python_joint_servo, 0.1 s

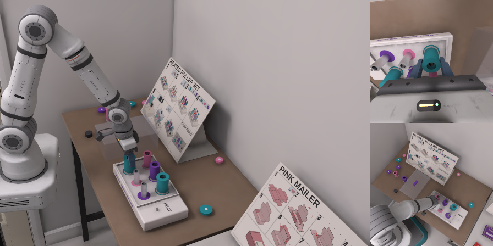R joints 7 13 136 8 24 -28, 436 -31 98, 14 4 -99, -26 97 0, 43. Torso joints 524. Base. Camera 349 -1252 1085, 19 81 -56, 98 -19 5
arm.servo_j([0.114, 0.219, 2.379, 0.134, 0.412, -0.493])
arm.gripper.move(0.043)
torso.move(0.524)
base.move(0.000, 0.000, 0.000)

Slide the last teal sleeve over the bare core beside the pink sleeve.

arm.servo_j([0.113, 0.221, 2.380, 0.135, 0.409, -0.493])
arm.gripper.move(0.056)
